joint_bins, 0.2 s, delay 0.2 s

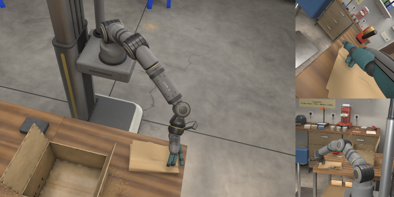R joints 52 61 20 65 -83 49 99, 461 -481 -6, -3 -22 -97, 1 -98 22, 0, tips 54 80 67, 19 68 88, 3 71 94. Torso joints 472. Camera 383 -987 998, -7 62 -78, 97 22 9

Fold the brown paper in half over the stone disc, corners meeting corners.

129 121 130 129 134 131 120 0 128 128 128 128 128 128 129 130 128 128
